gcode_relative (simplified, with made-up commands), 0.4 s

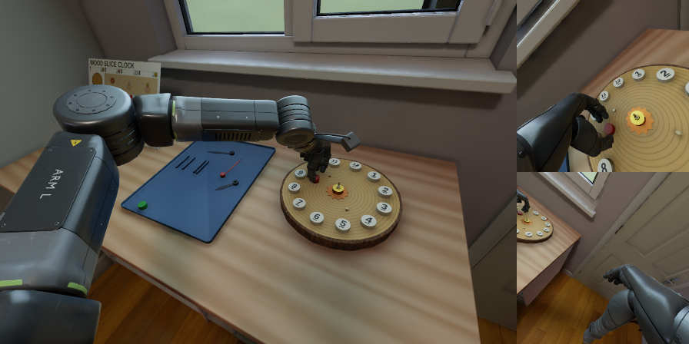R 300 -380 361, 1 0 -100, 100 0 1, 96, tips 15 -12 123, 21 106 124, 4 106 125, -13 107 122, -28 104 102. L 630 161 61, 0 1 -100, -100 9 0, 30, tips 15 -24 124, 24 -69 125, 6 -69 125, -10 -41 64, -21 -39 57. Base. Head 29 30. Camera 173 42 467, 64 41 -65, 47 -88 -10

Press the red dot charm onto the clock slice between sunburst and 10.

T2 G91 G1 X0.6 Y0.0 Z3.1 A0.0 B0.0 C0.0 S29.9
T2 M100 (ring) 0.0 0.9 1.5
T2 M100 (little) -0.4 0.0 2.2
